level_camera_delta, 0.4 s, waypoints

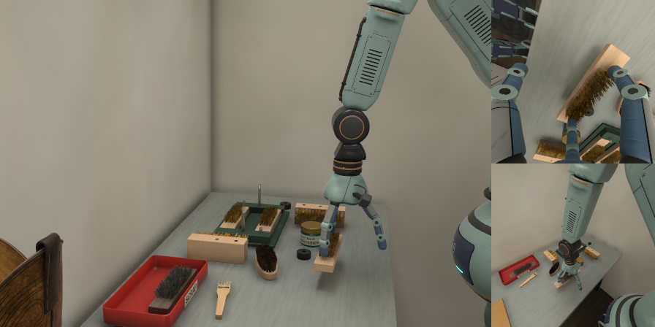R 216 444 1135, 0 100 0, -96 0 27, 131, tips 0 -82 146, 60 32 151, -61 33 151. Base. Camera 529, 0 24 97, 100 -1 0

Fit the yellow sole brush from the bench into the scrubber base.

R426445632501496499486t500500501i490499502m511499502 B500500500
